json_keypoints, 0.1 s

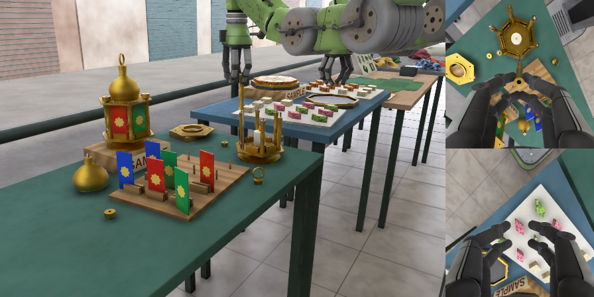R 392 -461 202, 0 0 -100, 61 79 0, 28, tips 19 -22 146, 18 22 146, -18 22 146, -18 -22 146. L 531 -12 254, 0 0 -100, -82 57 0, 7, tips 19 10 146, 18 -13 146, -18 -4 145, -18 5 145. Base. Camera -38 878 422, 54 -77 -34, -82 -57 0
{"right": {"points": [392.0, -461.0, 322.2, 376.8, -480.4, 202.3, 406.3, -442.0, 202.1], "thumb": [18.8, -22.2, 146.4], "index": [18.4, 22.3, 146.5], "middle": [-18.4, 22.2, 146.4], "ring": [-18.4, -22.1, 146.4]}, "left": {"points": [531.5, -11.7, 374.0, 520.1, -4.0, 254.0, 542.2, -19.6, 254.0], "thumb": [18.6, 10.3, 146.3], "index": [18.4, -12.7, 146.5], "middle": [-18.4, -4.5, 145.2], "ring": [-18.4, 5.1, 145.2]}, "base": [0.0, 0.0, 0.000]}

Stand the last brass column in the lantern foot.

{"right": {"points": [391.8, -460.8, 322.3, 376.5, -480.3, 202.4, 406.2, -441.7, 202.3], "thumb": [18.1, -22.6, 146.3], "index": [18.4, 22.6, 146.5], "middle": [-18.4, 22.9, 146.4], "ring": [-18.4, -21.9, 146.4]}, "left": {"points": [529.3, -16.6, 371.7, 520.6, -11.4, 251.7, 536.9, -22.9, 251.7], "thumb": [18.5, -12.8, 133.5], "index": [18.4, 21.6, 125.9], "middle": [-18.4, 25.9, 124.8], "ring": [-18.4, -24.8, 125.6]}, "base": [0.0, 0.1, 0.000]}
